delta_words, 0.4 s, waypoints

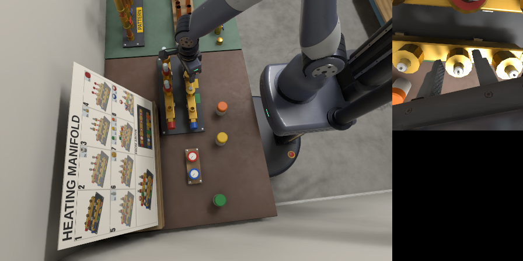R -7 717 466, 1 100 1, -46 0 89, 44. Base. Camera 801, 3 95 31, 100 -3 0

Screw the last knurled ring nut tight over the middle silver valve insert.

R right 0 tipnear 1 ccw 50 B500500500
